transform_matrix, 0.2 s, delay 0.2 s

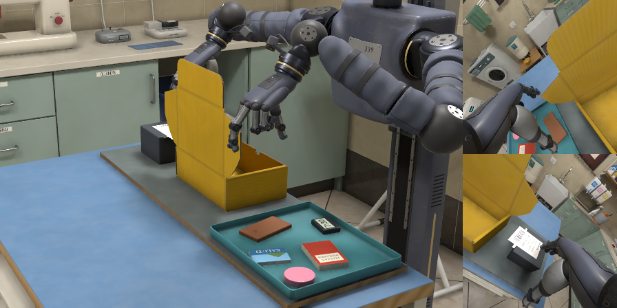R 448 -242 1038, 0 0 -100, 100 0 0, 96, tips 15 -12 123, 21 106 124, 4 106 125, -13 107 122, -28 104 102. L 571 217 1075, 0 0 -100, -100 0 0, 96, tips 15 12 123, 23 -106 124, 6 -106 125, -10 -40 71, -22 -38 68. Base. Camera 1355 1385 1562, -49 -80 -35, -85 52 1
right matrix: 0.002 1.000 -0.001 0.448 1.000 -0.002 0.000 -0.242 0.000 -0.001 -1.000 1.038; gripper: 0.096; thumb: 0.015 -0.012 0.123; index: 0.021 0.106 0.124; middle: 0.004 0.106 0.125; ring: -0.013 0.107 0.122; little: -0.028 0.104 0.102
left matrix: 0.001 -1.000 0.000 0.571 -1.000 -0.001 0.000 0.217 0.000 0.000 -1.000 1.075; gripper: 0.096; thumb: 0.015 0.012 0.123; index: 0.023 -0.106 0.124; middle: 0.006 -0.106 0.125; ring: -0.010 -0.040 0.071; little: -0.022 -0.038 0.068
base: 0.000 0.000 0.000

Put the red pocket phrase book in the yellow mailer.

right matrix: 0.001 1.000 -0.001 0.448 1.000 -0.001 0.000 -0.242 0.000 -0.001 -1.000 1.038
left matrix: -0.017 -1.000 0.000 0.570 -1.000 0.017 0.000 0.227 0.000 0.000 -1.000 1.069; gripper: 0.083; thumb: 0.015 0.000 0.124; index: 0.024 -0.092 0.125; middle: 0.006 -0.094 0.125; ring: -0.009 -0.040 0.067; little: -0.021 -0.039 0.060
base: 0.000 0.000 0.001
